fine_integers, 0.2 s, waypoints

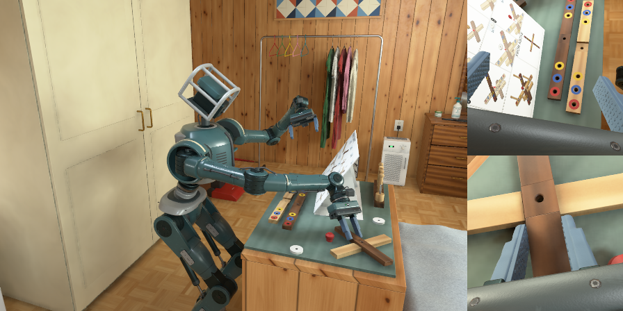R 704 -247 880, 44 -55 -71, -71 -70 11, 35. L 436 217 1117, 25 -80 -54, -93 -4 -36, 110. Base. Camera 701 -1434 1544, -33 89 -31, 94 35 -1
70373,-24674,87960,24139,-9471,9336,3504,43594,21696,111749,16100,-18639,12318,11000,0,0,0

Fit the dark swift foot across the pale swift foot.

70448,-24462,87856,24117,-9458,9384,0,43584,21693,111756,16098,-18640,12321,11000,0,-1,0
